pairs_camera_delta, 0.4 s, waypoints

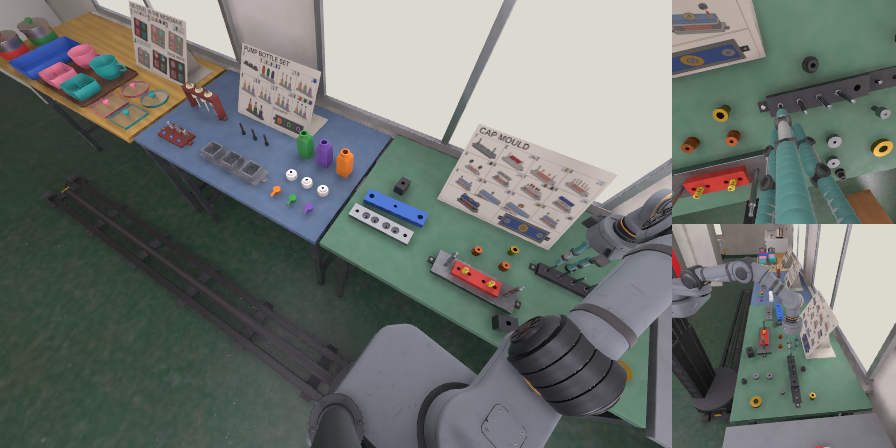R 716 116 837, 0 50 87, 100 3 -1, 23. Base. Head 40 60. Camera 891, 0 -50 -87

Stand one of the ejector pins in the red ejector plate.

position x=-2 y=+20 z=+37 | base forward=+0 left=+0 turn_left=+0.0
